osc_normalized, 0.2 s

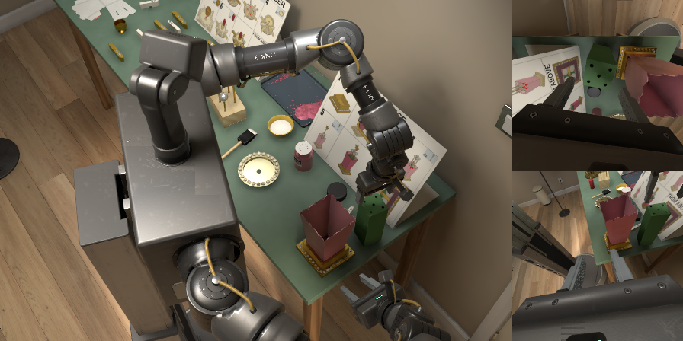R 374 -170 271, -26 78 -57, 95 31 0, 45. L 520 81 218, -2 10 -99, -99 -16 0, 80. Base. Camera 91 -679 1565, 9 56 -82, 97 -24 -6

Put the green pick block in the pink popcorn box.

[0.000, 0.000, 0.000, 0.000, 0.000, 0.000, 0.19, 0.003, -0.010, -0.145, 0.000, 0.000, 0.000, -0.45, 0.000, 0.000, 0.000]
